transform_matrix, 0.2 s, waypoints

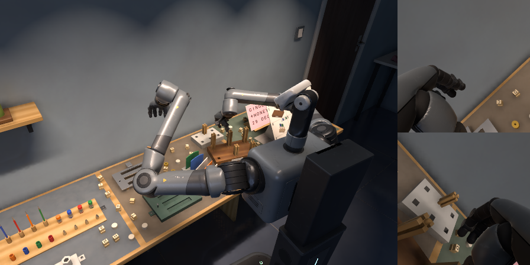R 596 -96 165, 1 -34 -94, 100 1 0, 42, tips 16 17 123, 26 76 125, 6 76 124, -13 40 67. L 565 269 334, 0 0 -100, -100 0 0, 96, tips 17 13 122, 29 -106 123, 6 -107 125, -18 -107 121. Base. Camera -445 654 1012, 71 -41 -57, -48 -88 2
right matrix: -0.009 1.000 0.007 0.596 0.940 0.011 -0.340 -0.096 -0.340 0.004 -0.940 0.165; gripper: 0.042; thumb: 0.016 0.017 0.123; index: 0.026 0.076 0.125; middle: 0.006 0.076 0.124; ring: -0.013 0.040 0.067
left matrix: 0.000 -1.000 0.000 0.565 -1.000 0.000 0.000 0.269 0.000 0.000 -1.000 0.334; gripper: 0.096; thumb: 0.017 0.013 0.122; index: 0.029 -0.106 0.123; middle: 0.006 -0.107 0.125; ring: -0.018 -0.107 0.121
base: 0.000 0.000 0.000

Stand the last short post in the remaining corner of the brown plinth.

right matrix: -0.071 0.997 0.030 0.650 0.938 0.076 -0.339 -0.087 -0.340 0.004 -0.940 0.158; ring: -0.013 0.040 0.066
